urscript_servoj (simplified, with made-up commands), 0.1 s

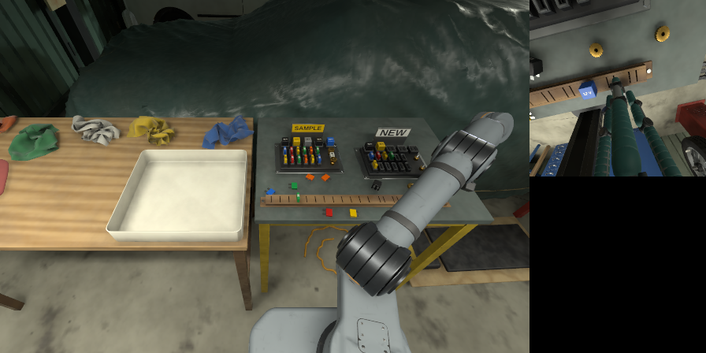R joints 12 38 66 43 -25 86 -104, 542 -415 54, -1 0 -100, 50 -87 -1, 33. Torso joints 785. Base. Head 0 49. Camera 17 169 757, 66 0 -75, 0 -100 0
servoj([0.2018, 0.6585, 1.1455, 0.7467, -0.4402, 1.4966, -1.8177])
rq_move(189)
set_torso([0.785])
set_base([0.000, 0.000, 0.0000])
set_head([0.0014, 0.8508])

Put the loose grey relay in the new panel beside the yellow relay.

servoj([0.1989, 0.6616, 1.1458, 0.7459, -0.4330, 1.4906, -1.8183])
rq_move(208)
set_base([0.000, 0.000, -0.0001])
